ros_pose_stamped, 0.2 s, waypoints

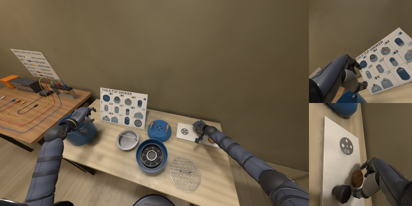R 639 -305 27, 27 -38 -88, 81 58 0, 48, tips 15 4 124, 15 89 125, 6 44 75, -10 40 66, -21 39 59. L 521 436 261, 58 0 -82, -82 0 -58, 25, tips 15 -19 124, 15 -74 125, 6 -43 74, -10 -40 66, -21 -39 59. Base. Head 6 43. Camera 133 8 761, 73 7 -68, 10 -99 0
right_pose: {position: {x: 0.6391, y: -0.3051, z: 0.0272}, orientation: {x: 0.444, y: 0.863, z: -0.109, w: 0.214}}
right_gripper: {position: 0.0476}
right_thumb: {thumb_x: 0.0153, thumb_y: 0.0039, thumb_z: 0.1242}
right_index: {index_x: 0.0153, index_y: 0.0893, index_z: 0.1250}
right_middle: {middle_x: 0.0059, middle_y: 0.0438, middle_z: 0.0746}
right_ring: {ring_x: -0.0098, ring_y: 0.0401, ring_z: 0.0664}
right_little: {little_x: -0.0210, little_y: 0.0393, little_z: 0.0594}
left_pose: {position: {x: 0.5211, y: 0.4362, z: 0.2608}, orientation: {x: -0.673, y: 0.675, z: -0.215, w: 0.212}}
left_gripper: {position: 0.0250}
left_thumb: {thumb_x: 0.0151, thumb_y: -0.0186, thumb_z: 0.1243}
left_index: {index_x: 0.0154, index_y: -0.0741, index_z: 0.1255}
left_middle: {middle_x: 0.0064, middle_y: -0.0431, middle_z: 0.0740}
left_ring: {ring_x: -0.0098, ring_y: -0.0404, ring_z: 0.0659}
left_little: {little_x: -0.0209, little_y: -0.0389, little_z: 0.0594}
base: {forward: 0.0000, left: 0.0000, turn_left: 0.000}
head: {pan: 0.101, tilt: 0.744}

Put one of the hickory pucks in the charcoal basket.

right_pose: {position: {x: 0.6389, y: -0.3055, z: 0.0273}, orientation: {x: 0.444, y: 0.863, z: -0.110, w: 0.213}}
right_gripper: {position: 0.0401}
right_thumb: {thumb_x: 0.0153, thumb_y: 0.0094, thumb_z: 0.1242}
right_index: {index_x: 0.0153, index_y: 0.0828, index_z: 0.1250}
right_middle: {middle_x: 0.0059, middle_y: 0.0438, middle_z: 0.0747}
right_ring: {ring_x: -0.0098, ring_y: 0.0401, ring_z: 0.0665}
right_little: {little_x: -0.0207, little_y: 0.0393, little_z: 0.0594}
left_pose: {position: {x: 0.5211, y: 0.4363, z: 0.2607}, orientation: {x: -0.673, y: 0.675, z: -0.215, w: 0.212}}
left_gripper: {position: 0.0249}
left_thumb: {thumb_x: 0.0150, thumb_y: -0.0187, thumb_z: 0.1243}
left_index: {index_x: 0.0154, index_y: -0.0739, index_z: 0.1254}
left_middle: {middle_x: 0.0063, middle_y: -0.0432, middle_z: 0.0732}
left_ring: {ring_x: -0.0099, ring_y: -0.0404, ring_z: 0.0652}
left_little: {little_x: -0.0206, little_y: -0.0390, little_z: 0.0595}
